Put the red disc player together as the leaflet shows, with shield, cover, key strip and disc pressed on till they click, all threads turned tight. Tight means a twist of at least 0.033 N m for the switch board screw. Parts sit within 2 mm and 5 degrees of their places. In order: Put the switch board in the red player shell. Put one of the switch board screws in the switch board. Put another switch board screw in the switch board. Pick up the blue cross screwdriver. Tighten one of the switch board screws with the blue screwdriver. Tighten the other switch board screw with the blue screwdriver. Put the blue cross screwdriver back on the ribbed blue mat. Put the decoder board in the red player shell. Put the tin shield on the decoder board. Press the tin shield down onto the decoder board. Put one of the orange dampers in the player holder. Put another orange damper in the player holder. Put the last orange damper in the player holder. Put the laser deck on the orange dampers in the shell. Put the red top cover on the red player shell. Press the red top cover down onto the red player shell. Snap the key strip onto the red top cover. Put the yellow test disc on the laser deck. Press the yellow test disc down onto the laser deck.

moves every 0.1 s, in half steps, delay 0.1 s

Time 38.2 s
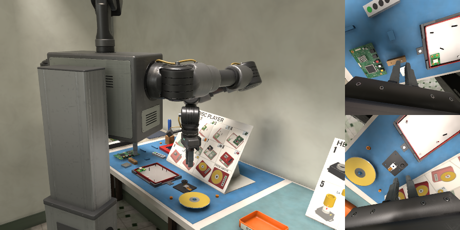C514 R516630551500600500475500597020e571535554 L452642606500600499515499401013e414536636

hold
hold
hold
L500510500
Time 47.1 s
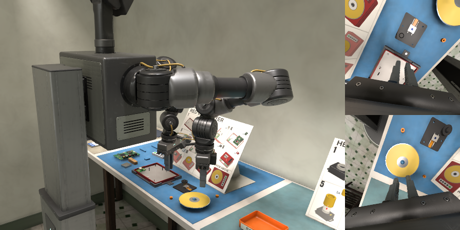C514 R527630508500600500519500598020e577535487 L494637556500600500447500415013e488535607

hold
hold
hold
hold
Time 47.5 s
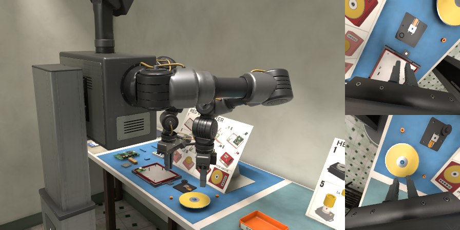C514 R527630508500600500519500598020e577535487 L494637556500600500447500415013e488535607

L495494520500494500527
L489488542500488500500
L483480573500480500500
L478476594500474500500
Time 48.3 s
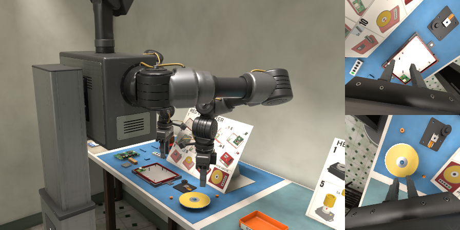C514 R527630508500600500519500598020e577535487 L488629585500600500473500404040e467526632

L479468613500468500500
L482470615500468500500
L486470617502468501500
L490470614502468501500
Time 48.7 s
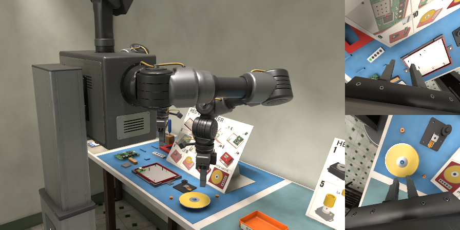C514 R527630508500600500519500598020e577535487 L485623608500600500494500400040e449520643

L494468614500466500500
L499468615500466500500
L503470615500468500500
L506470617502468501500e469480505
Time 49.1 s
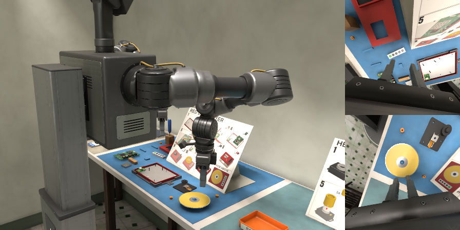C514 R527630508500600500519500598020e577535487 L485617630500600500517500401040e435517649

L512470615502468501500
L516468616500468500500
L518468612500468500500
L517470614503468499500
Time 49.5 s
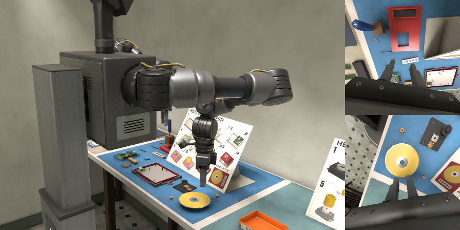C514 R527630508500600500519500598020e577535487 L488611653500600499538499407040e433514649

L520470613503468499500
L520472613502468501500
L518484601502472501500
L517500583502476501500
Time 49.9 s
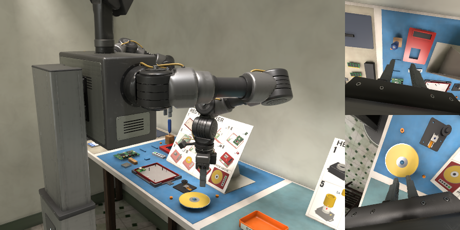C514 R527630508500600500519500598020e577535487 L492606674500600499556500417040e441515646

L509522552502486501500
L504536521
L499532502
L500514500501500498500
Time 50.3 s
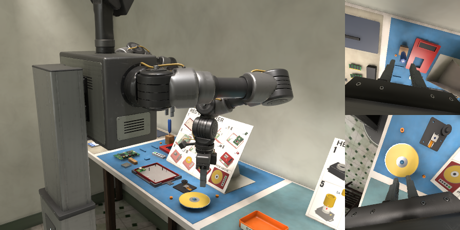C514 R527630508500600500519500598020e577535487 L493611681499600500561500421040e447521644

hold
hold
L501500498
hold
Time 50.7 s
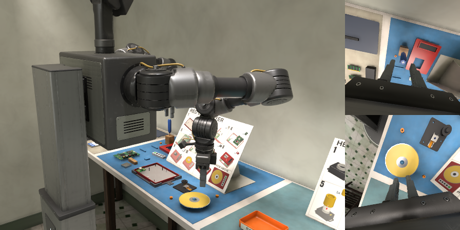C514 R527630508500600500519500598020e577535487 L493611681500600500562500421040e446521645

L500502500
L498518499
L501540498
L501564498498498499500
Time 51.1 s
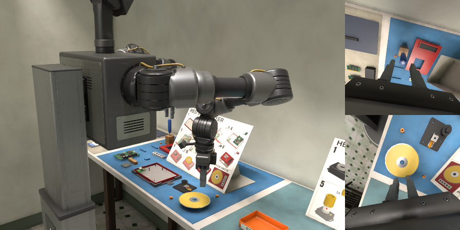C514 R527630508500600500519500598020e577535487 L493615681500600500562500421040e447524645

L503578499
L501572498
L501552498499500497500
L500530500
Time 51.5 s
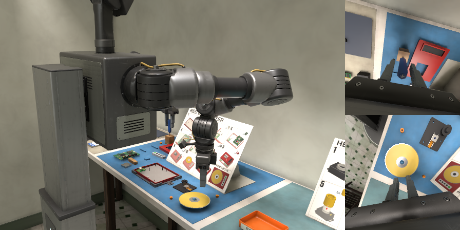C514 R527630508500600500519500598020e577535487 L494628681501600499562499422040e449533644

L500516500e500522500
hold
L500502500
hold
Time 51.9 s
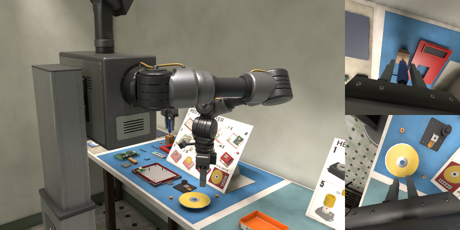C514 R527630508500600500519500598020e577535487 L494630681501600499562498422040e449536644

L498500499500500500460
hold
hold
hold
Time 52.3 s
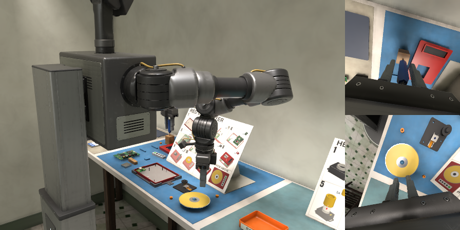C514 R527630508500600500519500598020e577535487 L494630681501600499562498422025e449536644

hold
hold
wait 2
L500480500
L500456500
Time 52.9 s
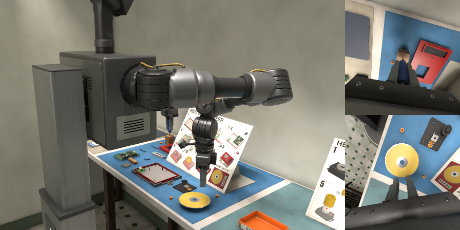C514 R527630508500600500519500598020e577535487 L494630681501600499562498422019e449536644

L500428500
L501418498
L501424498
L498444499
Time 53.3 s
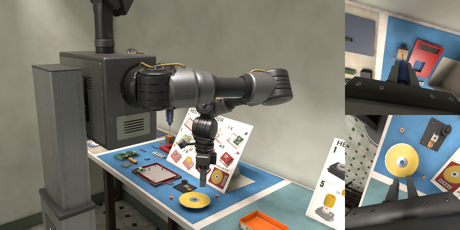C514 R527630508500600500519500598020e577535487 L494617681502600499562498422019e446528645

L500470500
L500490500
hold
hold
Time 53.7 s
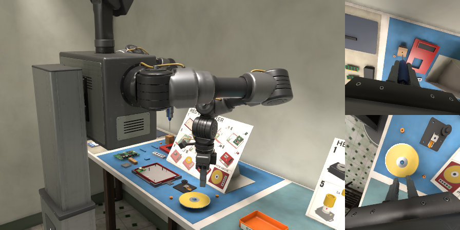C514 R527630508500600500519500598020e577535487 L494612681501600499562498422019e446523645

hold
B500500505
B499500517
B498500529
L494500503 B497500532
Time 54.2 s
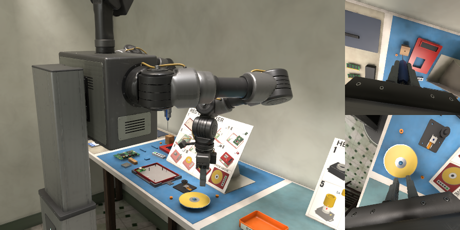C514 R526630512500600500515500599020e577535493 L486612683501600499565498424019e439523645

R496498502 B498500521
L501498498
hold
hold
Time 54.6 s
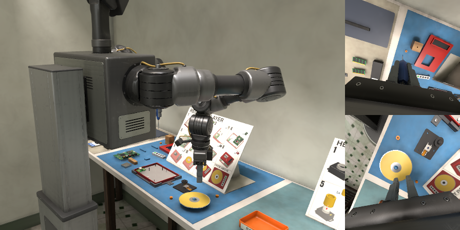C514 R525630515500600500511500599020e577535498 L478612684502600499568498427019e433523645

hold
hold
R496498500
L497500501
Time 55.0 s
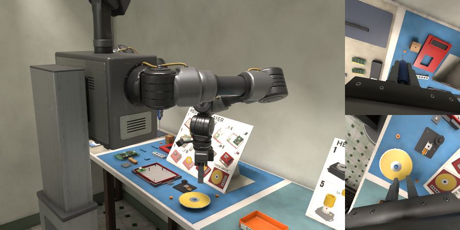C514 R525630515500600500511500599020e577535498 L478612684502600499568498427019e433523645

hold
hold
hold
R501500503500516500504 L497500482
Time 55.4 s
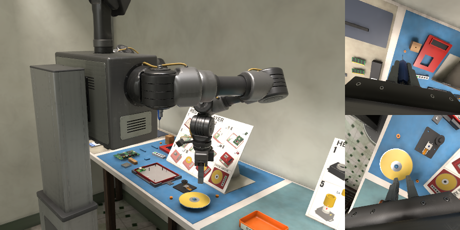C514 R525630515500600500511500599020e577535498 L479612684501600499568498427019e433523645

R506502506500536500500 L495500460
R512502507500560500500 L493498429500502500500
R517504507500576500500 L490498409
R520504509500588500500 L489498395500502500500
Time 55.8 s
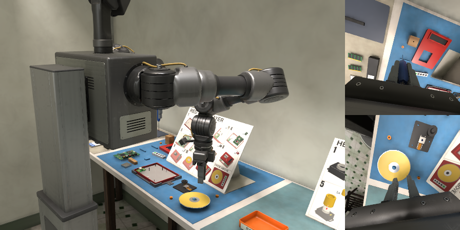C514 R527630516500600500545501589024e578535496 L477612673501600499568499426019e424521648

R521504512500594500500e505492487 L490500390500502500500
R520504514500594500500 L489502387
R520506514501594498500 L489502387497502501500
R521506512501594498500 L487502386497504501500
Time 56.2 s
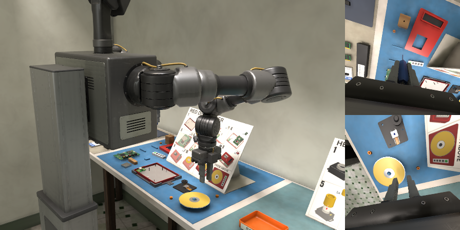C514 R531631519500600500589501545024e579535493 L475612651502600500567499426019e417521649

R521508512500594500500 L487502386e500496500
R521508512500594500500 L485504385499502502500
R519510511500594500500e501500494 L485504385499502502500
R521512512500596500500 L483508386
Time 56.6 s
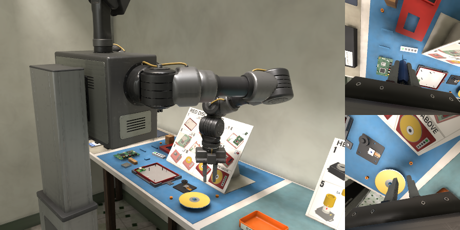C514 R535633521500600500599500483024e580535491 L471612629501600500565499424019e418520649

R520512514500594500500 L483508389499502502500e542492492
R520514514500594500500 L481510390499504502500e558484483
R521514512501594498500 L479510389e568486479
R519514511500594500500 L476512389
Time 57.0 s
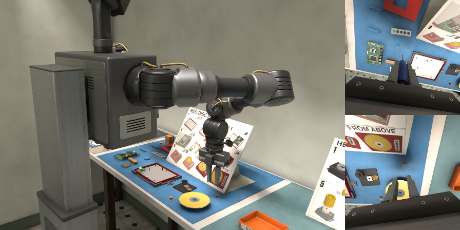C514 R539636524500600500569500427024e580537489 L467614608501600500564500423019e429519646

R517516510500592500500 L473512390499502502500
R515522511500580500500 L472514392
R514530508500562500500 L475516395500504500500e613506445
R510536506500536500500 L480524407e628456419
